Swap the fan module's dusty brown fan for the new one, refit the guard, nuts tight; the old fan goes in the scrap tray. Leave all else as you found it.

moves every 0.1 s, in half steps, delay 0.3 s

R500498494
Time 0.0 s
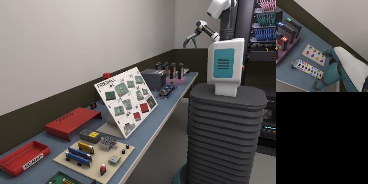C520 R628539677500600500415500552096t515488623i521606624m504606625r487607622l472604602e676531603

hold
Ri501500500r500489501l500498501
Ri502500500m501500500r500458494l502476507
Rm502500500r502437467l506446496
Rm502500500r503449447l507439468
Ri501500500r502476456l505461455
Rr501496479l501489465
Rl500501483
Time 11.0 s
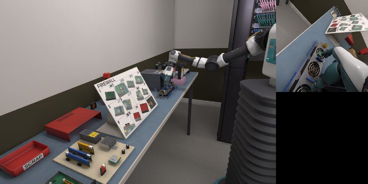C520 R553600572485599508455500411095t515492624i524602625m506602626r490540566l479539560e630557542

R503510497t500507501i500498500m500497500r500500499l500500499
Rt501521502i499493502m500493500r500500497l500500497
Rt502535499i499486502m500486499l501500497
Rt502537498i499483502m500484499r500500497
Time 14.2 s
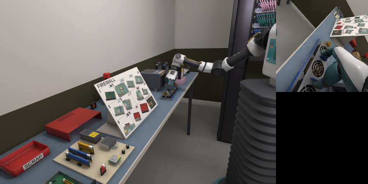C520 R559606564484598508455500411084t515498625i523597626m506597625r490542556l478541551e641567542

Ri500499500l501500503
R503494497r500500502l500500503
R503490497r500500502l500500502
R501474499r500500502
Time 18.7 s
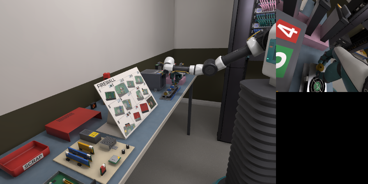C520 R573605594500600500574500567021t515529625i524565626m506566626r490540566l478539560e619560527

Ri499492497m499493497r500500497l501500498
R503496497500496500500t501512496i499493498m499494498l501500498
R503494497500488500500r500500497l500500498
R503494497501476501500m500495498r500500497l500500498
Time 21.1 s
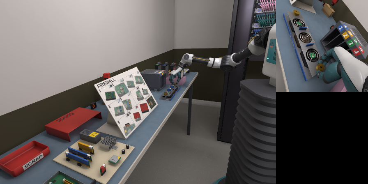C520 R573605594500600500403500477022t516529624i524565625m505566625r490543556l478542551e662561556

R501496496500500500500m501502500r500500505l500498504
Rr500499504l501498504
Rr500500502l501498503
R501496499500510500500r500500502l501499503
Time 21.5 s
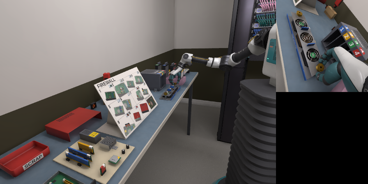C520 R573605594500600500403500476033t515523624i524571625m506571625r490541560l478540555e661561556

R503496497500524500500r500500502
R503496497500548500500r500500502
R503498497500568500500r500500502l500500501
R501496496500580500500r500500502l500500501
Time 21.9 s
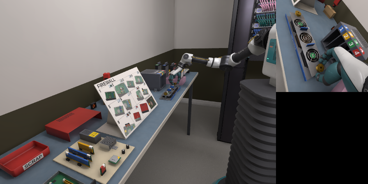C520 R573605594500600500402500483034t514522624i524571625m506571625r490541563l479538558e663561556

R500496494500586500500
R498496496500592500500
R500498497500602500500
R499498499500614500500
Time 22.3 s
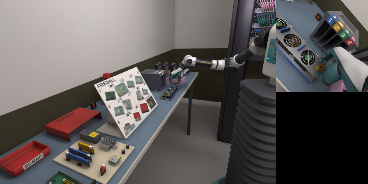C520 R574605593500600500406500535034t514522624i524571625m506571625r490541565l479539559e669567553

R500498497500618500500
R498498496501620499500t501504500i500496500m500496500
R498498496501620499500i500495500
R498498496500620497500
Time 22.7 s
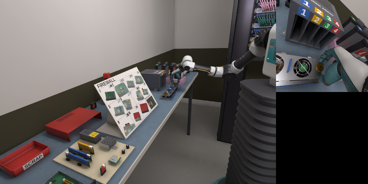C520 R573605594499600499456500590034t514522624i524571625m506571625r490541566l479539559e656578539

R500496497500614497500t500503500i500495500m500496500
R500496497500604497500i500496500m500496500
R501496496499582499500t500503500m500496500
R503494494500558500500t500503500m500500501
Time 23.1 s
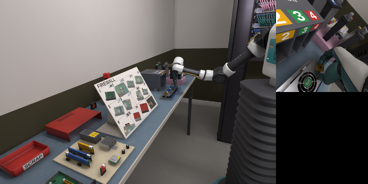C520 R573605594499600500536500593025t515526624i524566625m506567625r490541566l479539559e632573528

R503494494500524500500t500503500
R503496494500492500500t500504499i499497499m500497499
R504496496500456500500t501511497i499492498m500492497r500500498l500501498
R504496496500428500500t502517495i498489497m499489496r500500497l501501497
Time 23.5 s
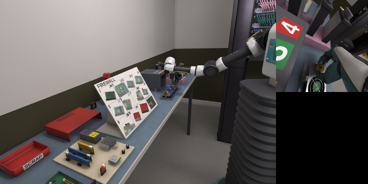C520 R573605594500600500572500570022t515529624i524564626m506566626r490541566l479539559e620562527

R503496497500408500500t501518494i498488496m499489495
R503496497500392500500t500518494r500500497l501501498
R503496497500382500500r500500497l500500498
R503496497500376500500m500491496l500500498
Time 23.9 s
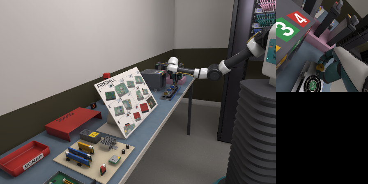C520 R573605594500600500535500594018t517530624i524563625m506564625r490541563l479539557e632573528

R504496498500378500500r500500497l500500498
R504496498500380500500
R503496497500384500500t498517494r500501497l500501498
R503494497499392501500
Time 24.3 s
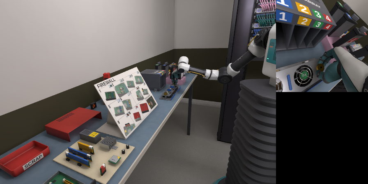C520 R573605593501600500455500589017t517531624i524562625m506564625r490540560l479540554e656578539

R503496497499404501500
R503496500499410501500r500501498l500501499
R503494500499414501500
R503494500499426501500t500509497i499495498m500495498r500501500
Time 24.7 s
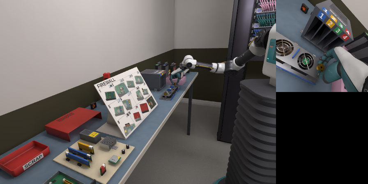C520 R573605593501600500406501533017t515531623i524562625m506564625r490541557l478541552e669567552

R501496501499444501500t501500500i500500501m500499500r500499501l500499501
Rt500498500i500502500m500502500
R501494499500506500500t499496500i500504500m500505500
R503496497500538500500t498494500i500507499m500507500r500500502l500500502
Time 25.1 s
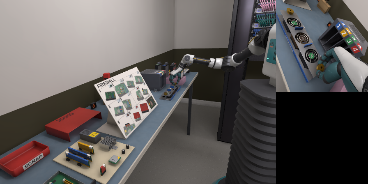C520 R573605594500600500402500482019t516530624i524563625m505564625r490542557l478541552e663561556

R503496497501564501500t499494500i500508499r500499504
R501496496501580501500i500505500m501502500l501498503
R500496494500586500500r500499506l501498503
R498496496499590501500t500500501i500499501l501499503
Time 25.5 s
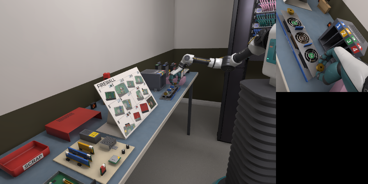C520 R574605594501600500400501503031t515524624i524570625m506571625r490541559l478541554e667563555

R500498497500600500500r499501503
R500498497500610500500i500499500r500500502l500500502
R498496496500618500500r500500501l500500502
R497496497501622499500t500503500i500497500m500498500r500500501l500500502
